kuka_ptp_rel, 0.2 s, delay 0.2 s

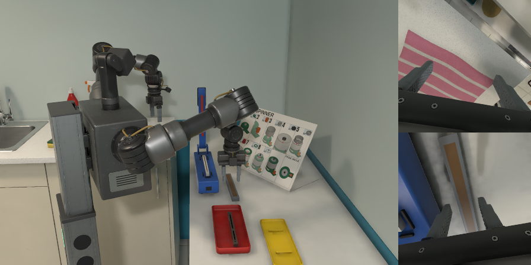R joints 110 5 -120 97 -60 17 -69, 514 -61 895, 0 0 -100, 94 -34 0, 49. L joints -12 123 11 118 -71 27 129, 376 509 1035, 0 0 -100, 0 -100 0, 110. Torso joints 678. Camera -207 -1361 1618, 38 86 -33, 91 -41 -2

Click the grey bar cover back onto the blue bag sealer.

R: PTP_REL {A1 -0.97, A2 -0.19, A3 -0.37, A4 -0.27, A5 0.34, A6 -0.88, A7 -0.08}
R: GRIP(47.3)
L: PTP_REL {A1 0.09, A2 -0.05, A3 -0.05, A4 0.03, A5 -0.03, A6 -0.02, A7 -0.03}
